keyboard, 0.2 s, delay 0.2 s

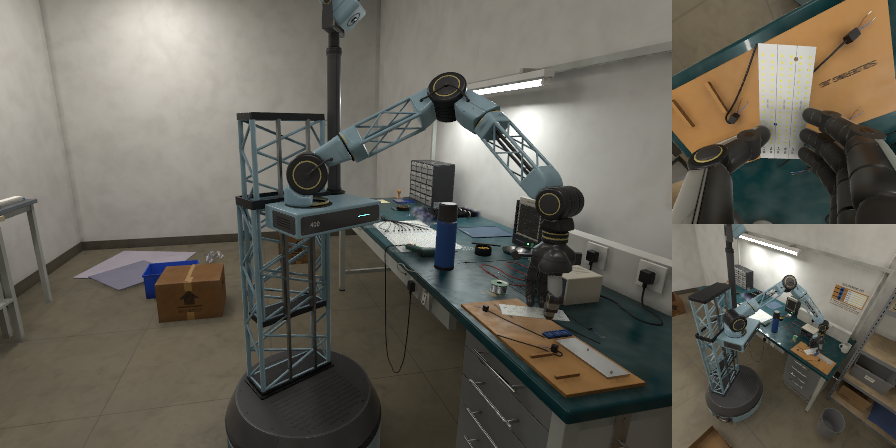R 557 460 927, 1 100 -2, 26 1 97, 38, tips 0 -30 175, 30 32 178, 0 31 178, -30 32 178. Base. Camera 548, 0 25 97, 100 0 0

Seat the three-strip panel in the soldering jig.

> d5 f1 s11 i1 q16 x15
